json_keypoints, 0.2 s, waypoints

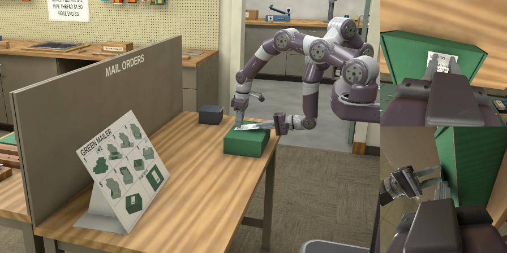R 451 -21 97, 98 0 -20, -20 0 -98, 0. L 547 -22 98, 8 0 -100, 0 -100 0, 30. Base. Camera 146 1825 752, 31 -89 -34, -95 -33 -1
{"right": {"points": [333.4, -21.1, 121.1, 452.9, -21.0, 106.6, 448.8, -20.9, 86.7]}, "left": {"points": [536.9, -22.1, 217.6, 547.0, -47.1, 98.0, 546.9, 2.5, 98.0]}, "base": [0.0, 0.0, 0.000]}

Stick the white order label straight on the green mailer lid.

{"right": {"points": [333.0, -20.6, 121.8, 452.7, -20.2, 107.6, 448.4, -20.2, 87.1]}, "left": {"points": [536.5, -21.8, 207.5, 547.0, -47.1, 88.1, 546.9, 2.5, 87.9]}, "base": [0.2, 0.2, 0.000]}
